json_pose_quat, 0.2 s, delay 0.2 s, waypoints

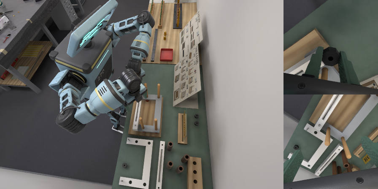R 459 -238 373, 0 0 -100, 50 86 0, 110. L 349 21 162, 1 0 -100, 58 82 0, 29. Base. Camera 678 -568 1084, -25 46 -85, 94 34 -9
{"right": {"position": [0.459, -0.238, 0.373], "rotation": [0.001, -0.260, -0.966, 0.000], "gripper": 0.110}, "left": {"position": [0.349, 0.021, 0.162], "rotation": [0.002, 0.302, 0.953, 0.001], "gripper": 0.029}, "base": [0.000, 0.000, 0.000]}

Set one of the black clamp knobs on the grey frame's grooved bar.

{"right": {"position": [0.458, -0.237, 0.372]}, "left": {"position": [0.379, -0.039, 0.168], "rotation": [0.002, 0.299, 0.954, 0.000], "gripper": 0.000}}
